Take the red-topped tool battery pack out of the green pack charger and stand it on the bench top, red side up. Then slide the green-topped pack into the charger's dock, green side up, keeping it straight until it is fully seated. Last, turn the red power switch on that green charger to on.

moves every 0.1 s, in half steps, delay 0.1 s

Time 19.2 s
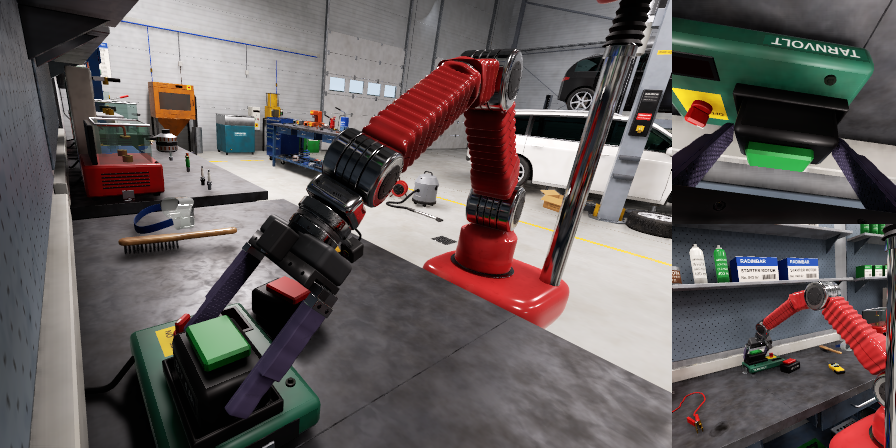C518 R471569324446573458562500421128

R511468509
R520442514
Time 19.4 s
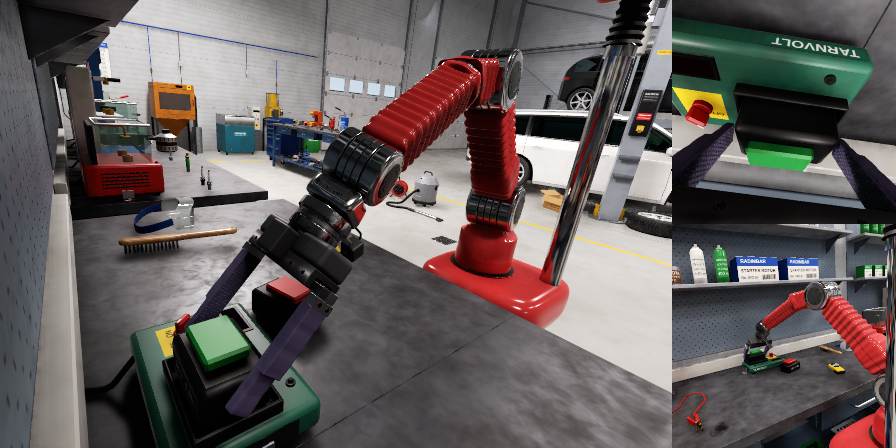C518 R472568324446573458562500421128

R524424521501498499500
R517428525501492499500
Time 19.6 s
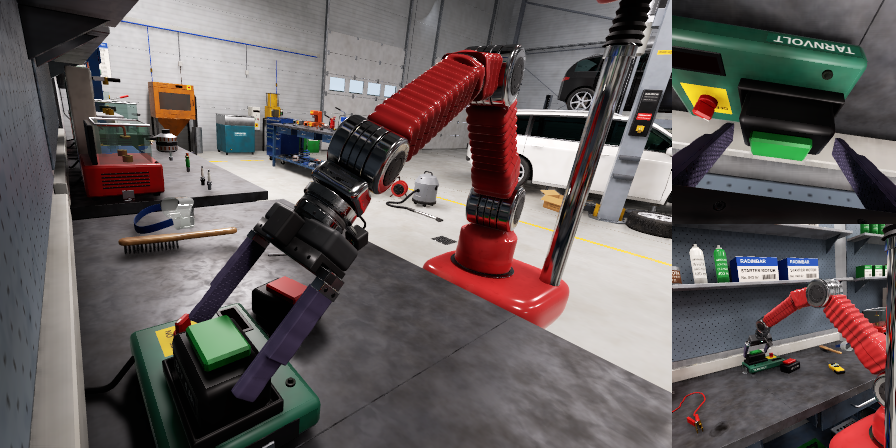C518 R474561326446573458562500421128

R502446530500486500500
R490468531500480500500
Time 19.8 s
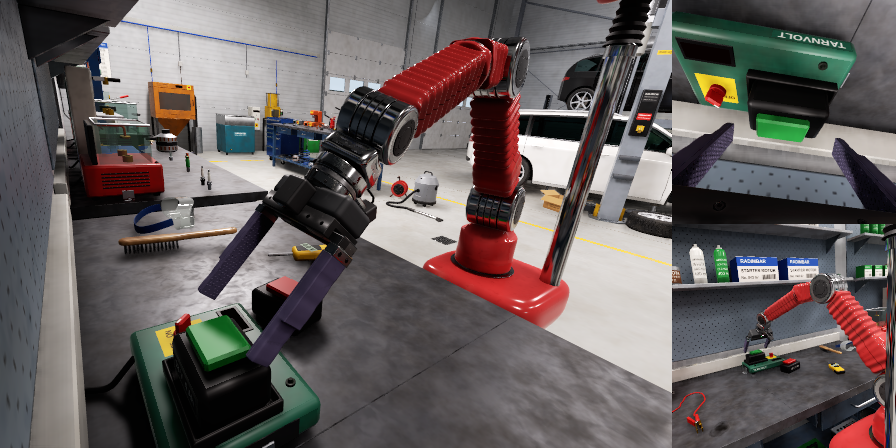C518 R475554329448573456564500423128

R481482530500476500500
R478494530500474497500
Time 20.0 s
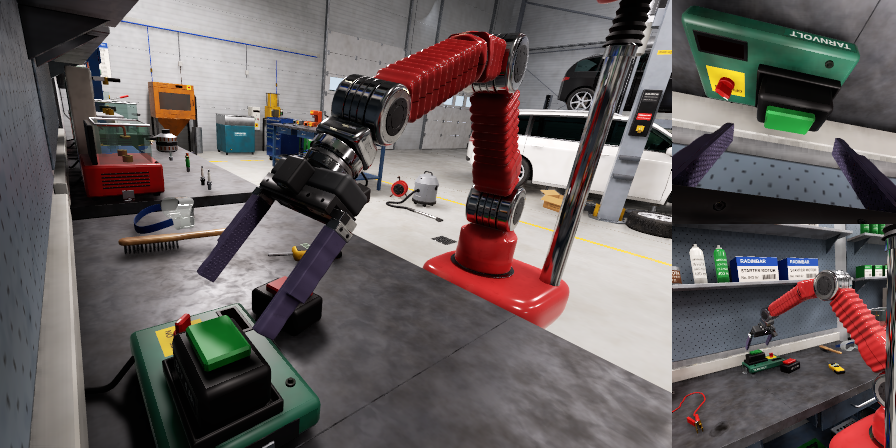C518 R473552332451573453570500428128

R477496531501474499460
R474498531500472500460
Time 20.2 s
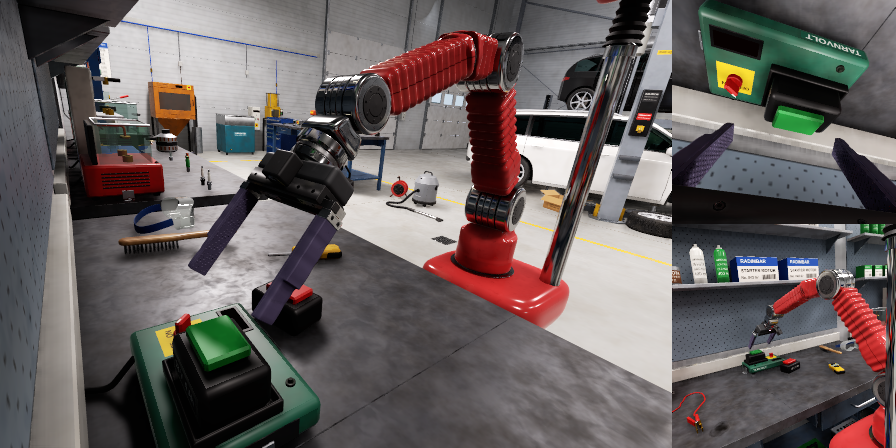C518 R471551335456574448576500435128

R471498534500468500460
R466496540500464500500
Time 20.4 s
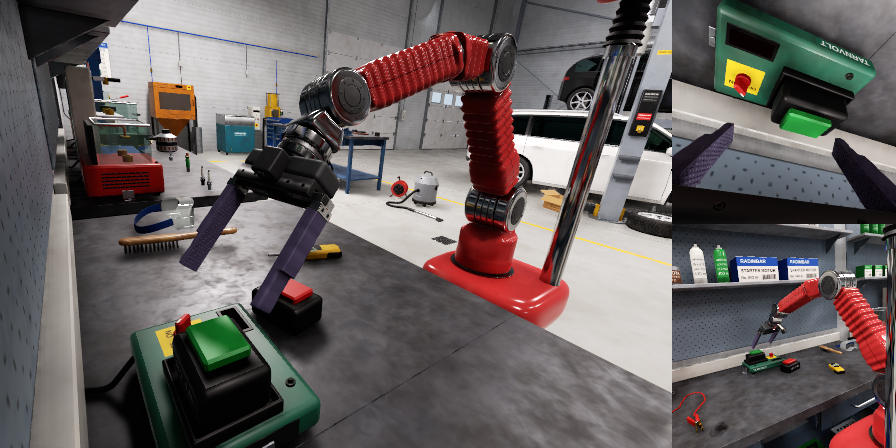C518 R468552339462574445582500443128

R462498544500458500500
R456506550499452501460
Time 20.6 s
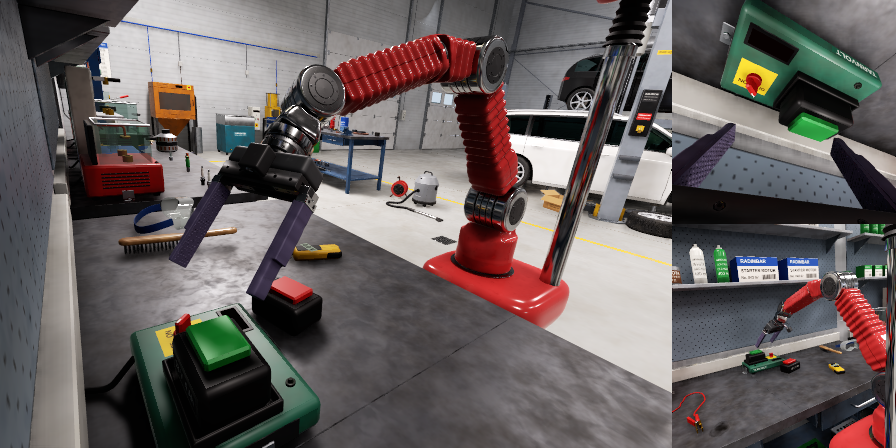C518 R464552343470574440589500454114

R450524547499450501460
R458552521500458500460
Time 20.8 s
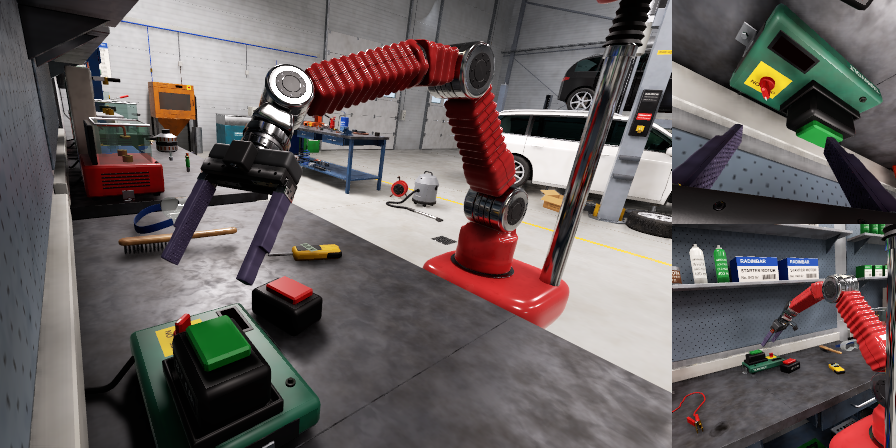C518 R460553349480574436596500471096

R469574492500472500460
R484572476500486500460
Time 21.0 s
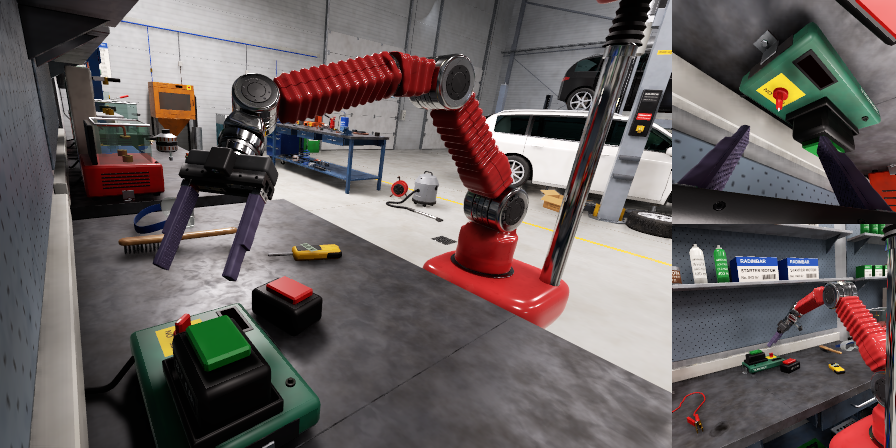C518 R455560350490574434599500485078

R493554477500496500460
R500534482500500500460
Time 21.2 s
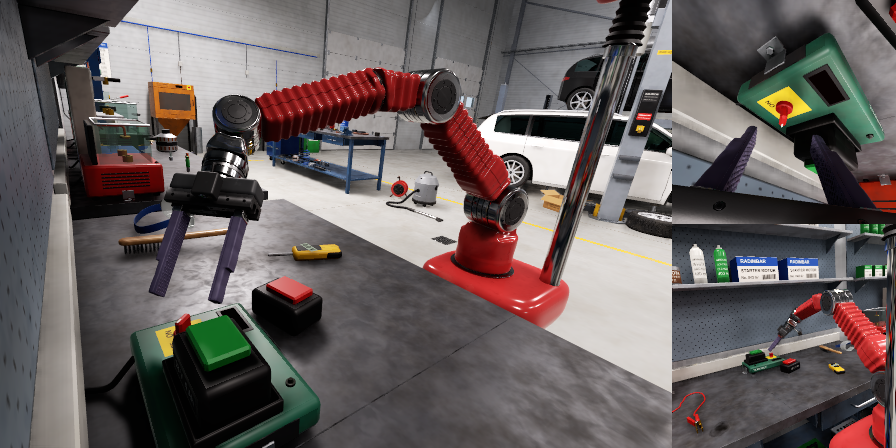C518 R454567347493575434599499489060

R499520490499502501460
R500508497499502501460
